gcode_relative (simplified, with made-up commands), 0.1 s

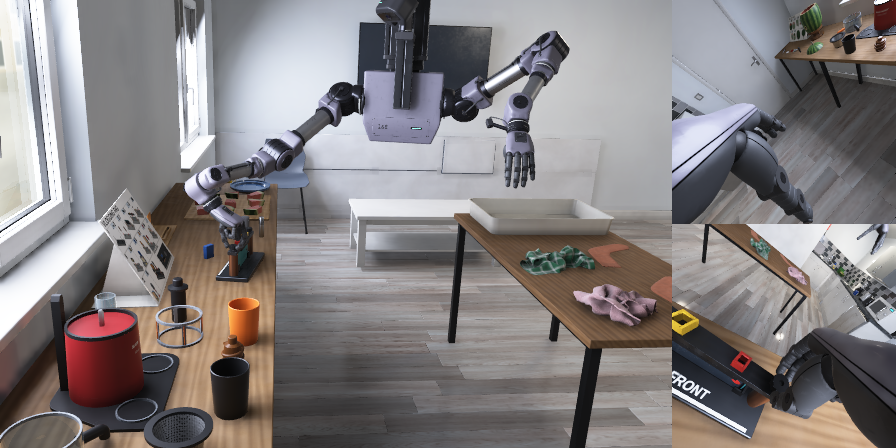R 484 -506 123, 0 -1 -100, -7 100 -1, 23, tips 15 27 124, 22 66 126, 5 64 126, -11 40 66, -27 37 59. L 517 347 407, 0 0 -100, -100 0 0, 96, tips 15 12 123, 26 -105 124, 5 -106 125, -16 -106 122, -40 -102 103. Base. Camera 2255 115 743, -95 -15 -28, -16 99 3

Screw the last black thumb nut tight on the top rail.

T1 G91 G1 X0.0 Y0.0 Z0.0 A0.0 B-0.1 C-9.2 S19.1
T1 M100 (thumb) 0.0 2.1 -0.8
